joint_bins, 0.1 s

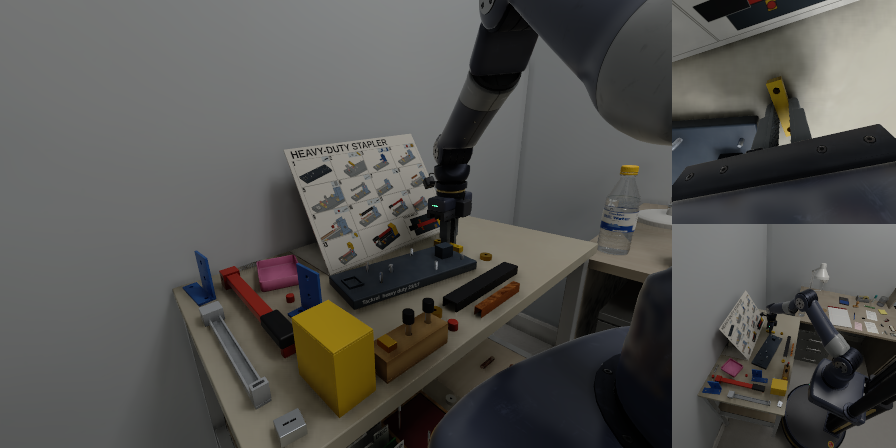R joints 22 67 58 0 54 -38, 601 -216 15, 1 0 -100, 28 -96 0, 15. Torso joints 537. Camera 24 268 318, 90 -31 -31, -35 -93 -8

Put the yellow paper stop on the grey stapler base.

127 122 130 128 131 129 1 128
